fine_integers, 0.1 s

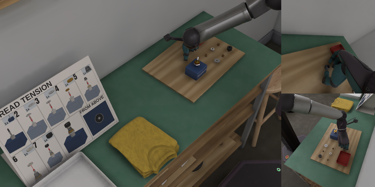R 652 -41 9, 0 0 -100, 57 -82 0, 16, tips 17 25 107, 17 69 108, 6 44 73, -10 41 63, -22 40 56. Base. Camera -57 991 1186, 45 -46 -76, -72 -69 0
65200,-4125,894,-29989,-9340,-25,1622,1697,2488,10671,1713,6864,10815,642,4357,7266,-995,4075,6341,-2199,3990,5611,0,0,0

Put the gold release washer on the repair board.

65149,-4110,2416,-29990,-9339,-26,1617,1689,2484,10670,1715,6872,10811,642,4340,7416,-993,4038,6478,-2161,3968,5725,13,6,2
